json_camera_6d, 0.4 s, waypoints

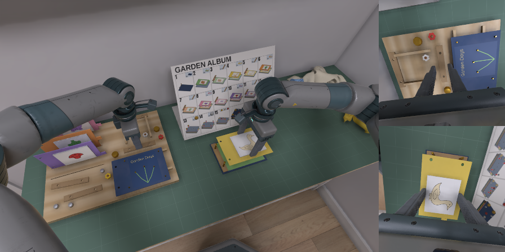R 217 61 759, -1 58 82, -32 -78 54, 89. L -196 58 764, -1 57 82, 33 77 -54, 34. Base. Camera 1522, 1 -57 -82
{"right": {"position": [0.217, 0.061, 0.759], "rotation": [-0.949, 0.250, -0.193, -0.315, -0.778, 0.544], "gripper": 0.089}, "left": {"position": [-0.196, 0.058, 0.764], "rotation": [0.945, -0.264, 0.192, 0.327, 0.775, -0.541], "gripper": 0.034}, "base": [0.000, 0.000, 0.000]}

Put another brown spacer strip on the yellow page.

{"right": {"position": [0.201, 0.067, 0.759], "rotation": [-0.946, 0.259, -0.193, -0.323, -0.779, 0.538], "gripper": 0.070}, "left": {"position": [-0.196, 0.071, 0.783], "rotation": [0.945, -0.261, 0.197, 0.326, 0.778, -0.537], "gripper": 0.034}, "base": [0.000, 0.000, 0.000]}
